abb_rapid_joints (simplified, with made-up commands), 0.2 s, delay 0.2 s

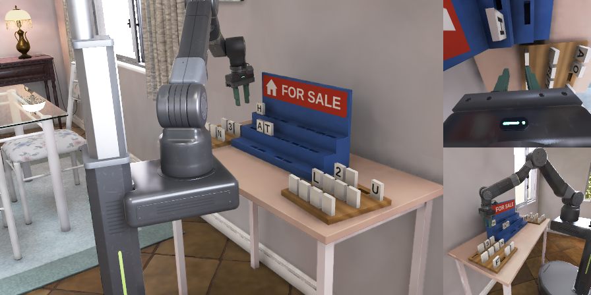R joints -63 61 53 -4 63 141, 435 568 938, 9 2 -100, -97 -25 -9, 34. Torso joints 512. Base. Camera -203 -1191 1391, 28 90 -33, 95 -31 -5
MoveAbsJ [-63.3,60.5,53.1,-4.5,63.3,140.9], v10, fine, tool0;
g_MoveTo 34.0;
Set_torso [511.5];
Set_base [0.0,0.0,0.0];

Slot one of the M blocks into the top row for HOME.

MoveAbsJ [-68.1,71.8,36.0,-0.9,71.5,144.1], v400, fine, tool0;
Set_base [-0.1,-0.2,0.0];
